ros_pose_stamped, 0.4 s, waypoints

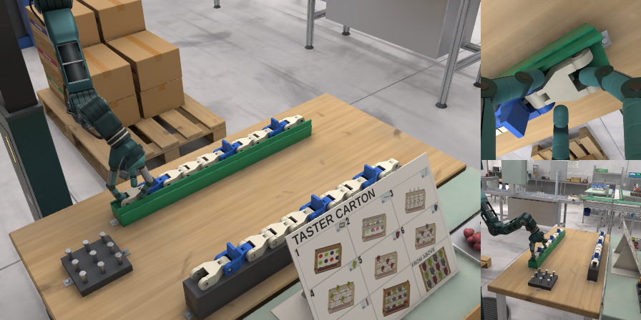R 7 -500 76, -2 0 -100, -48 88 1, 45, tips 0 -29 151, 27 16 152, -29 17 153. Base. Camera -378 -1499 921, 48 64 -59, 78 -62 -4
pose: {position: {x: 0.0067, y: -0.5000, z: 0.0760}, orientation: {x: 0.249, y: -0.968, z: -0.003, w: 0.010}}
gripper: {position: 0.0455}
thumb: {thumb_x: 0.0000, thumb_y: -0.0288, thumb_z: 0.1509}
index: {index_x: 0.0269, index_y: 0.0155, index_z: 0.1524}
middle: {middle_x: -0.0288, middle_y: 0.0166, middle_z: 0.1525}
base: {forward: 0.0000, left: 0.0000, turn_left: 0.000}

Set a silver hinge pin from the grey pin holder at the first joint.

pose: {position: {x: 0.0054, y: -0.5024, z: 0.0936}, orientation: {x: 0.245, y: -0.970, z: -0.003, w: 0.010}}
gripper: {position: 0.0521}
thumb: {thumb_x: 0.0000, thumb_y: -0.0365, thumb_z: 0.1532}
index: {index_x: 0.0276, index_y: 0.0159, index_z: 0.1523}
middle: {middle_x: -0.0273, middle_y: 0.0159, middle_z: 0.1525}
